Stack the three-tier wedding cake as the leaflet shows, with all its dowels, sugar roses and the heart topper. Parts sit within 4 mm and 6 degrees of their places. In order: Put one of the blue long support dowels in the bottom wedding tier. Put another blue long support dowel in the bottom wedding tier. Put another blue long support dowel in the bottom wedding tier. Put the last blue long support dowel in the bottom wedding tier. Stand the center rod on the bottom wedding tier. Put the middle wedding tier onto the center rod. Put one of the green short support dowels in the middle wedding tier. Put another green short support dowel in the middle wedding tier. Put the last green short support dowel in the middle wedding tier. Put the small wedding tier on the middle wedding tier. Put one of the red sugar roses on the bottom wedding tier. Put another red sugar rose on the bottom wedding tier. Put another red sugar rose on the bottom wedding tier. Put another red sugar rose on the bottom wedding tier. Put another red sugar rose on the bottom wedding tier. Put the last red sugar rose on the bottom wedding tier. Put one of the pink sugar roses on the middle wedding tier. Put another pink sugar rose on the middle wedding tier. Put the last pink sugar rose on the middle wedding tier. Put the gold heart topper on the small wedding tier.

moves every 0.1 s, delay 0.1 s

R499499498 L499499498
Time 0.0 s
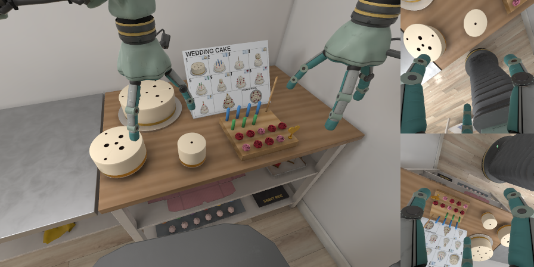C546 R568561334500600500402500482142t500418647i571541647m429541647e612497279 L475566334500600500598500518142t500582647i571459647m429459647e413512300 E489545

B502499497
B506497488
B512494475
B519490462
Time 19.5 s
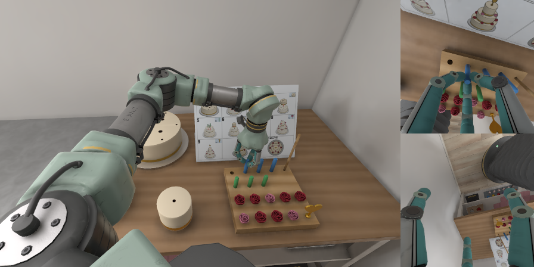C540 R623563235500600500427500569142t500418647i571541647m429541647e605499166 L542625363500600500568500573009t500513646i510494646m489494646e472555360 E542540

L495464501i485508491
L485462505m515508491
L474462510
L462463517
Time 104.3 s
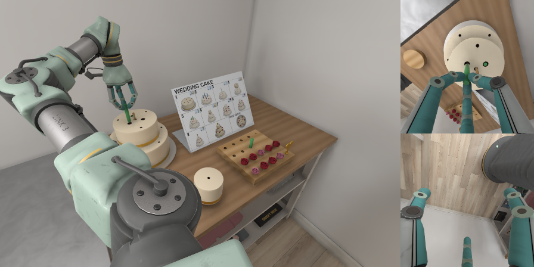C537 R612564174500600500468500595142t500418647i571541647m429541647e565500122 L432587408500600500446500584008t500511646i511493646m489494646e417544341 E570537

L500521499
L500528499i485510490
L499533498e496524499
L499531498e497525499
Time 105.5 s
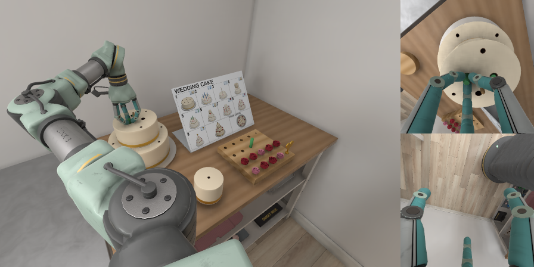C537 R612563174500600500468500595142t500418647i571541647m429541647e565500122 L432602408500600500446500584008t500511646i511494646m489494646e415554341 E570537

L499496498t500502500i502499500m498499500
L500488498t500503500i503499500m497498500
L501477498t500504500i503498500m497498500
L506469499t500511500i508495500m492495500
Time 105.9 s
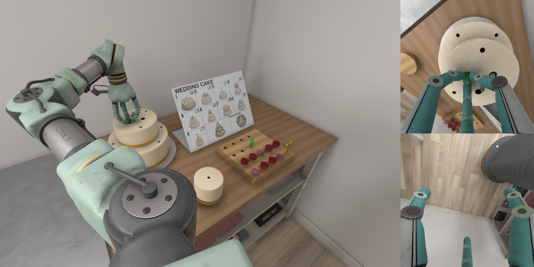C537 R612563174500600500468500595142t500418647i571541647m429541647e565500122 L432599408500600500446500584014t500514647i514492646m486492646e415553341 E570537

L514468500
L530473502
L545480504
L558490504t500501500e520501522
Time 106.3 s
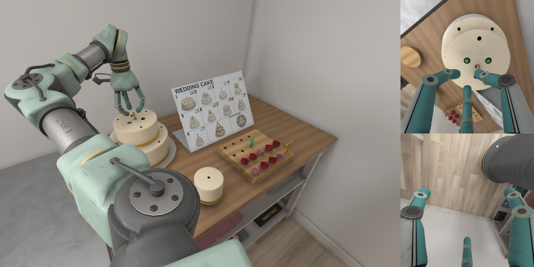C537 R612563174500600500468500595142t500418647i571541647m429541647e565500123 L439589409500600500446500584032t500524647i521488646m479488646e417546342 E570537

L564497504e524507526
L566504504e525511525
L566508504e530511528
L566511503e532512527
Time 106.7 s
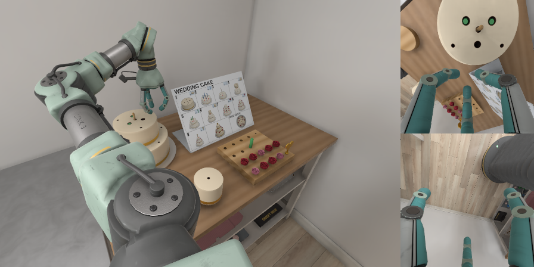C537 R612564174500600500468500595142t500418647i571541647m429541647e565500122 L461590410500600500446500584033t500525647i521488646m479488646e425548350 E570537

L566513503e535512527
L565515503e537512526
L565516503
L564517503
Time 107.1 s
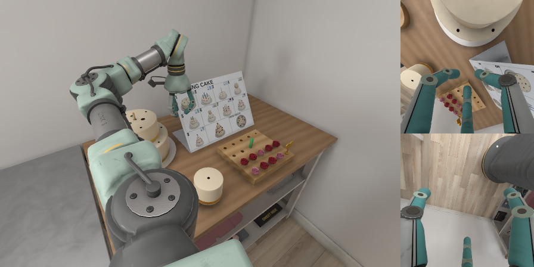C537 R612564174500600500468500595142t500418647i571541647m429541647e564500122 L484595411500600500446500584033t500525647i521488646m479488646e437552359 E570537

L564518502
L564518502
L564519502
L564519502
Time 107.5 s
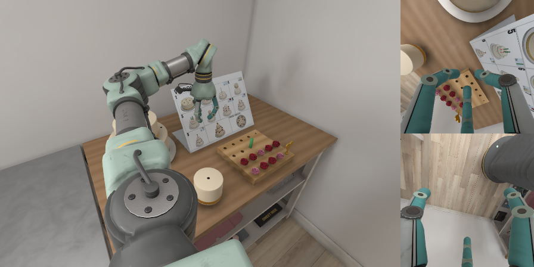C537 R612564174500600500468500595142t500418647i571541647m429541647e564500122 L507602412500600500446500584033t500525647i521488646m479488646e452554366 E570537

L563521502
L563521502
L563522502
L563523502
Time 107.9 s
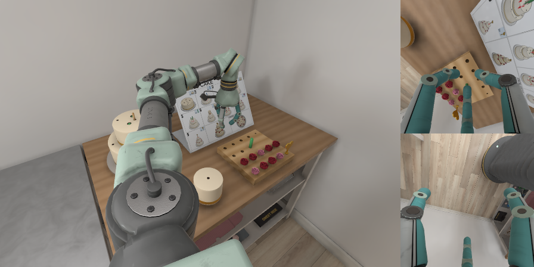C537 R611564174500600500468500595142t500418647i571541647m429541647e564500122 L530610413500600500446500584033t500525647i521488646m479488646e470557371 E570537

L561524502
L557524501
L550525501
L536524500
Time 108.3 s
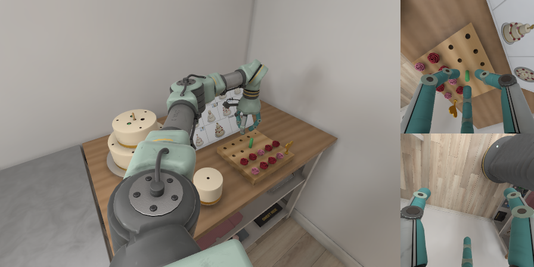C537 R611564174500600500468500595142t500418647i571541647m429541647e564500122 L551619413500600500446500584033t500525647i521488646m479488646e491561372 E570537

L521522500
L508513499
L502505499
hold
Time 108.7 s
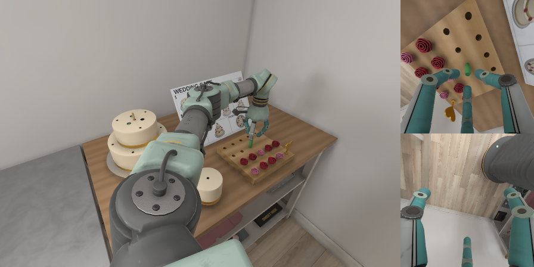C537 R611564174500600500468500595142t500418647i571541647m429541647e563500122 L558626414500600500446500584033t500525647i521488646m479488646e502565370 E570537

hold
hold
L499504499t500496500i497502500m503502500
L499511499t500495500i496502500m504502500
L499516498t500495500i496502500
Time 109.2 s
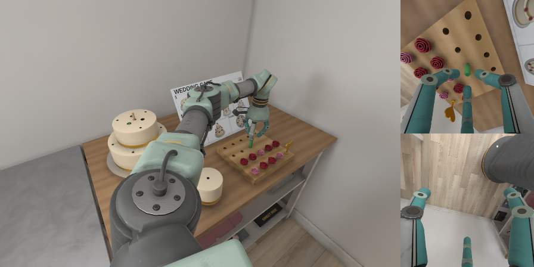C537 R611564174500600500468500595142t500418647i571541647m429541647e563500122 L559627414500600500446500584032t500524647i521488646m479488646e503565370 E570537

L499516498t500495500i496502500m504502500
L499510498t500495500i496502500m504502500
L499504499500500500500t500495500i496502500m504502500
Lt500495500i496502500m504502500
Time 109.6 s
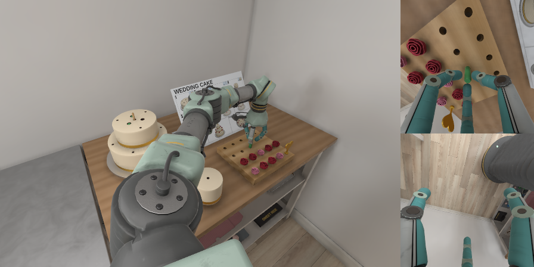C537 R611564174500600500468500595142t500418647i571541647m429541647e563500122 L559633414500600500446500584020t500517647i516491647m484491646e503568370 E570537

Lt500495500i496503500m504502500
Lt500495500i496503500m504502500
L499496499t500497500i495503500m504503500
L499487499t500496498i494503497m506504497
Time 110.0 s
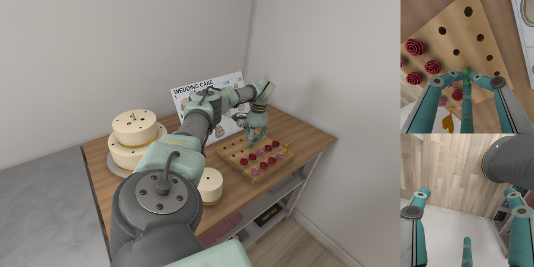C537 R611564174500600500468500595142t500418647i571541647m429541647e563500122 L559633414500600500446500584011t500512647i513493647m487492647e503568370 E570537

L499477499t500491494i488507492m512507492
L498467498t500487492i484509489m517509489
L495462498m516508490
L485462497
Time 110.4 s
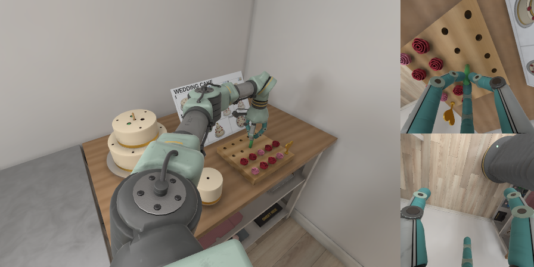C537 R611564174500600500468500595142t500418647i571541647m429541647e563500122 L559627414500600500446500584008t500511646i511494646m489494646e502565370 E570537

L472465497
L457469497
L446471496
L439473497
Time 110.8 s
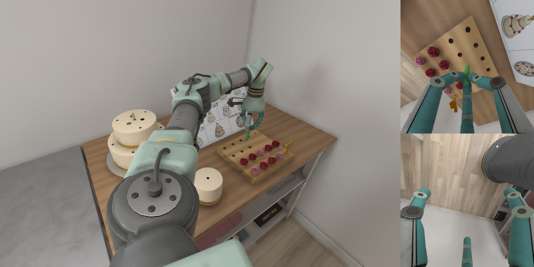C537 R611564174500600500468500595142t500418647i571541647m429541647e563500122 L548614413500600500446500584008t500511646i511494646m489494646e488559372 E570537

L437474496
L438475497
L438475497
L438475497
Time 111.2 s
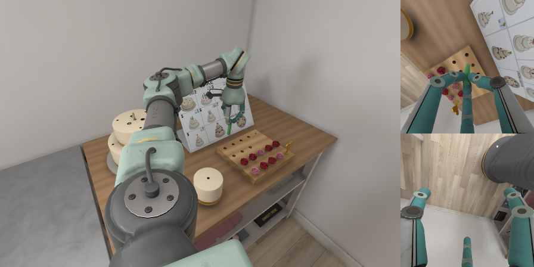C537 R611564174500600500468500595142t500418647i571541647m429541647e564500122 L529606413500600501446500584008t500511646i511494646m489494646e472556372 E570537

L437475497
L438475498
L437475498e462500487
L438475498e465495484
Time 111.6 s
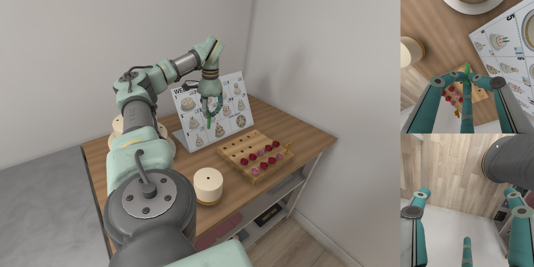C537 R611564174500600500468500595142t500418647i571541647m429541647e564500122 L508598413500600500446500584008t500511646i511494646m489494646e455555368 E570537

L437476498e465490483
L437476499e465480480
L436477499e467473480
L437477500e470469478
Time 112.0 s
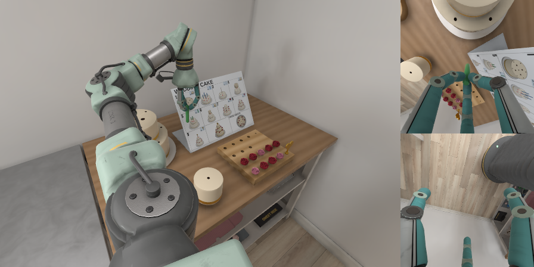C537 R612564174500600500468500595142t500418647i571541647m429541647e564500122 L486590413500600500446500584008t500511646i511494646m489494646e442551362 E570537

L436478499
L435482500
L436486500
L442492500
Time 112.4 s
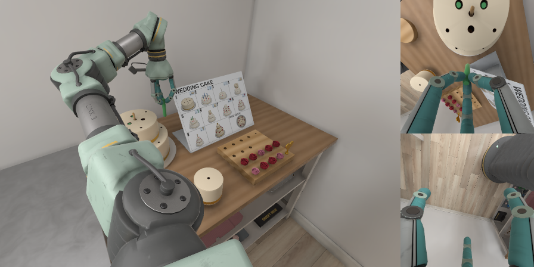C537 R612564174500600500468500595142t500418647i571541647m429541647e564500122 L463583414500600500446500584008t500511646i511494646m489494646e431542354 E570537

L450499500
L465507499
L479512499
L491510499
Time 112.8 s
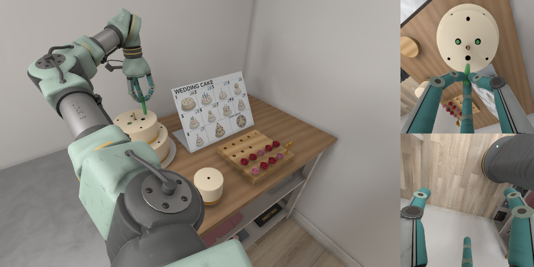C537 R612564174500600500468500595142t500418647i571541647m429541647e565500122 L445582415500600500446500584008t500511646i511494646m489494646e426539349 E570537

hold
hold
Lt500489494i484507490
hold
